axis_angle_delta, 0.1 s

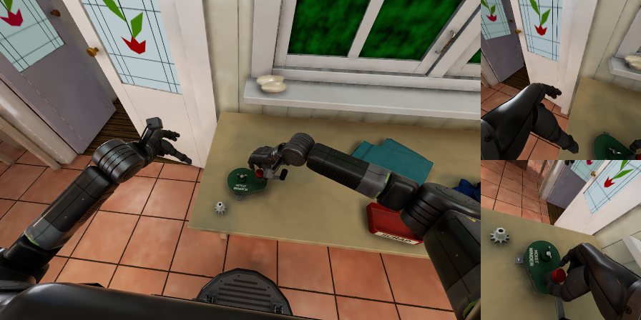R 482 -9 92, 0 0 -100, 58 82 0, 26, tips 22 18 125, 15 75 125, 7 44 74, -10 40 66, -22 39 60. L 453 245 224, 39 -51 -77, -79 -61 0, 96, tips 15 12 123, 24 -105 124, 6 -106 125, -10 -40 66, -21 -39 60. Base. Head 7 51. Camera 74 11 679, 61 7 -79, 12 -99 0

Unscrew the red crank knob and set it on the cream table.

right position: 0.0 0.0 0.0; rotation: 0.51 -0.32 -0.80 0.1; thumb: -0.7 0.0 0.0; index: 0.0 0.0 0.0; middle: 0.0 0.0 0.0; ring: 0.0 0.0 -0.1; little: 0.0 0.0 0.0
left position: 0.0 0.0 0.0; thumb: 0.0 0.0 0.0; index: -0.1 0.0 0.0; ring: 0.0 0.0 0.0; little: 0.0 0.0 0.0
base: 0.0 0.0 0.0
head: -0.1 0.0
